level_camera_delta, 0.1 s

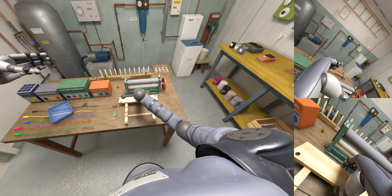R -74 616 504, -2 99 10, -12 -11 99, 52, tips 16 13 125, 21 80 126, 4 80 125, -12 80 122, -27 77 109. L -368 182 308, 89 20 41, 43 -3 -90, 96, tips 15 12 123, 21 -106 124, 4 -106 125, -13 -107 122, -28 -104 102. Base. Camera 665, 0 77 64, 100 0 0

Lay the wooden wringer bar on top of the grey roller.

R500488501500500500485t501530494i499481497m500493499r500496499l500500500 L500500500 B500500500
